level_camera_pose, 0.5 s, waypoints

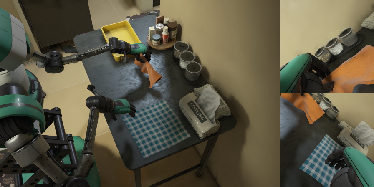R -107 1022 672, 1 100 0, 85 -1 52, 57, tips 15 11 124, 21 83 126, 4 82 125, -13 83 121, -27 85 109. L 6 1031 1032, 29 95 12, -89 31 -34, 7, tips 16 -38 123, 21 -60 126, 4 -60 125, -12 -57 121, -27 -57 109. Base. Camera 1127, -2 79 61, 100 2 0
R473756418501600500585499552057t500500500i500500500m500500500r500500500l500500500 L502758508529595512411531466007t500500500i500500500m500500500r500500500l500500500 B500500500

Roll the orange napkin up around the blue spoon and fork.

R473756418501600500585499552056r500501500l500500499 L500766507523597509409525467000t500495499i500505499m500502500r500499500
